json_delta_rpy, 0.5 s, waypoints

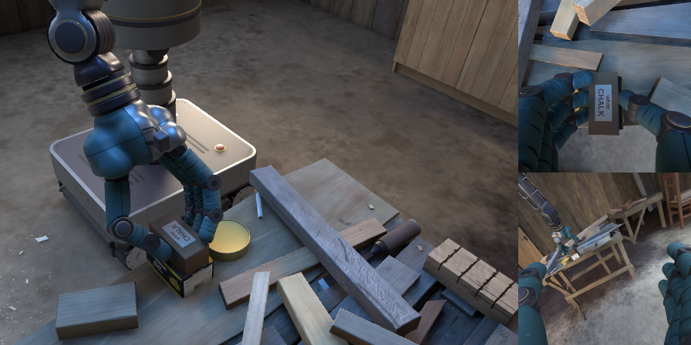R 611 -9 241, 26 96 -7, 87 -27 -41, 202, tips 0 -119 232, 37 116 235, 0 116 235, -37 116 235. L 463 832 104, -9 53 -84, 99 0 -11, 45, tips 0 37 231, 37 -31 233, 0 -37 234, -37 -35 234. Camera 777 1306 699, -56 -54 -62, -73 68 8

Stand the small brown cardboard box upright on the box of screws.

{"right": {"position": {"x": 0.2, "y": -0.4, "z": 0.1}, "rotation": {"roll": 0.0, "pitch": -0.1, "yaw": 0.0}}, "left": {"position": {"x": 0.4, "y": -0.3, "z": 6.0}, "rotation": {"roll": 0.2, "pitch": -0.3, "yaw": -0.6}, "grip": 0.27, "thumb": {"thumb_x": 0.0, "thumb_y": 7.3, "thumb_z": 0.3}, "index": {"index_x": 0.0, "index_y": -7.5, "index_z": 0.5}, "middle": {"middle_x": 0.0, "middle_y": -6.9, "middle_z": 0.3}, "ring": {"ring_x": 0.0, "ring_y": -6.6, "ring_z": 0.1}}}
